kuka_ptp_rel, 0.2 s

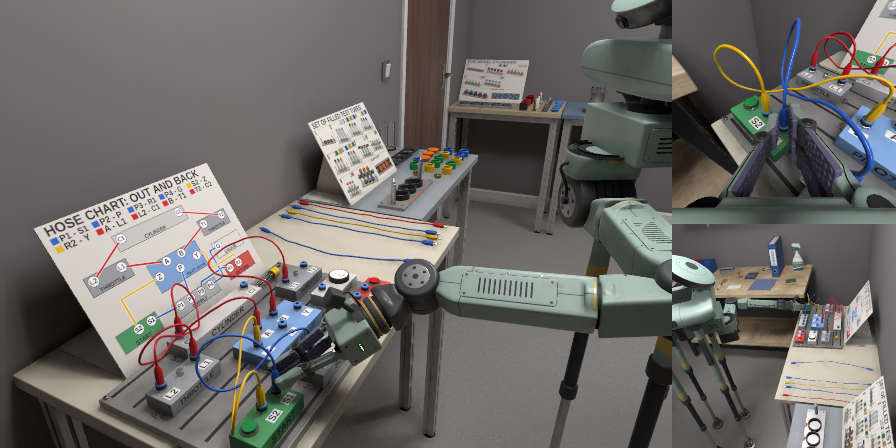R joints -88 90 96 111 -31 -44 112, 828 311 78, 86 26 -44, 29 -96 0, 11. Torso joints 609. Base. Camera 743 890 579, 0 -92 -40, -100 1 -3

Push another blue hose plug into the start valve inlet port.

GRIP(23.3)
